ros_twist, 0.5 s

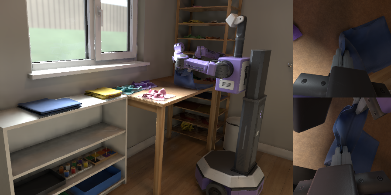R 478 -45 954, 52 -11 -85, 52 -75 42, 5. L 605 -39 955, 24 -29 -93, -59 -80 10, 7. Base. Camera -583 1818 1243, 62 -75 -25, -76 -64 3

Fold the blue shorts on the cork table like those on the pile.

right_twist: {linear: {x: 0.003, y: -0.097, z: 0.066}, angular: {x: 0.21, y: -0.07, z: -0.22}}
right_gripper: {position: 0.000}
left_twist: {linear: {x: 0.004, y: -0.097, z: 0.066}, angular: {x: -0.03, y: 0.07, z: 0.27}}
left_gripper: {position: 0.006}
cmd_vel: {linear: {x: 0.000, y: 0.000}, angular: {z: 0.000}}
